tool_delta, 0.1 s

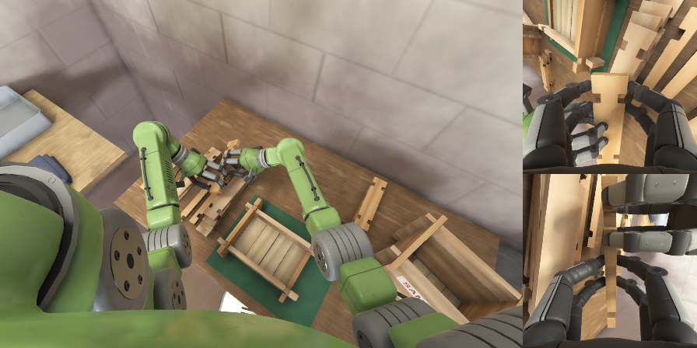R -116 713 437, -79 59 18, -57 -81 14, 8, tips 19 -11 146, 18 13 145, -18 13 146, -18 -11 145. L -149 714 373, 57 81 -14, -79 59 19, 46, tips 19 30 146, 18 -32 146, -18 -32 146, -18 30 146. Base. Head 13 60. Camera 838, 0 87 50, 100 0 0

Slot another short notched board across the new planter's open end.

R500500499500500500492t500531479i500458470m500455467r500542469 L500500499500500500502t500502500i500500500m500499500r500502500 B500500500
